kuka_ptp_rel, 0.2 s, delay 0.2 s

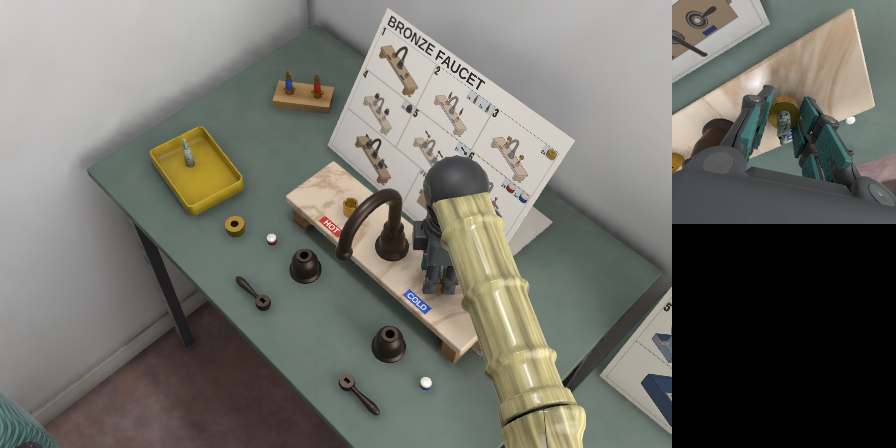R joints 142 79 43 111 -81 -91 103, 606 -532 110, 0 0 -100, -96 -27 0, 33. Torso joints 497. Camera -13 -563 1129, 54 18 -82, 29 -96 -1

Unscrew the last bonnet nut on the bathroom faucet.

PTP_REL {A1 -0.81, A2 0.03, A3 0.99, A4 0.13, A5 -0.38, A6 -0.60, A7 -21.35}
GRIP(0.0)
